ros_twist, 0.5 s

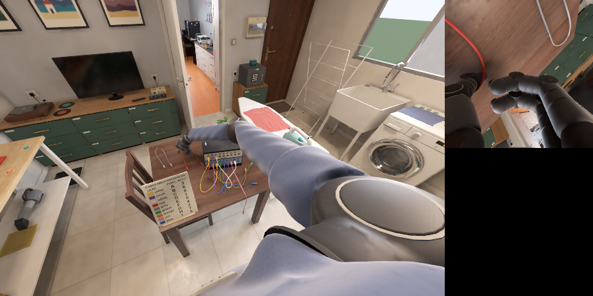R 1143 -273 814, 64 10 -76, 61 53 59, 26, tips 0 -74 175, 15 -25 119, -15 -25 119. Base. Camera 129 -51 1739, 61 -39 -69, -54 -84 0

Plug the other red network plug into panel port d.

twist: {linear: {x: 0.002, y: -0.001, z: 0.000}, angular: {x: 0.00, y: 0.00, z: 0.00}}
gripper: {position: 0.026}
thumb: {thumb_x: 0.000, thumb_y: -0.006, thumb_z: 0.001}
index: {index_x: 0.000, index_y: 0.000, index_z: 0.000}
middle: {middle_x: 0.000, middle_y: 0.000, middle_z: 0.000}
cmd_vel: {linear: {x: 0.000, y: 0.000}, angular: {z: 0.000}}
